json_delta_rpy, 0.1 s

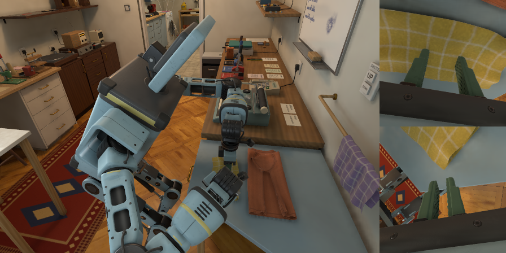R 384 -190 810, -20 50 -84, 73 -50 -47, 13. L 429 -27 785, 0 0 -100, 7 -100 0, 41. Base. Camera 424 -732 1459, -18 82 -55, 98 19 -4

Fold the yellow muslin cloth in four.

{"left": {"position": {"x": 0.0, "y": -0.1, "z": -1.5}}}
